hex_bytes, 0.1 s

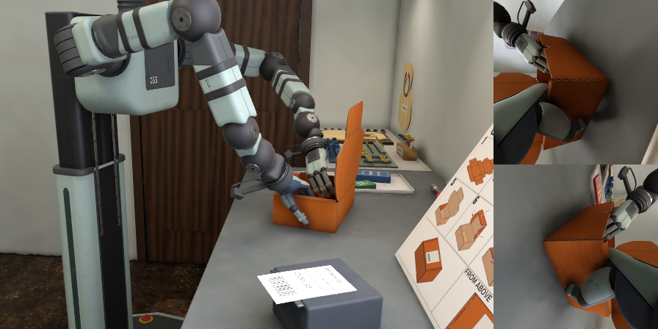R 132 372 969, 45 87 -21, 43 0 91, 3, tips 8 30 102, 21 45 103, 4 47 102, -10 49 100. L 207 370 1153, 46 87 -15, 30 1 95, 3, tips 11 -31 102, 19 -47 103, 4 -48 104, -10 -50 101. Base. Camera 390, 0 25 97, 100 -1 0

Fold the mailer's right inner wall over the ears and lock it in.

7F18037DE795808839FFF8008008008008008008008008008008008007FD802806800800800FE4800800800800800800800800800800800800800800800
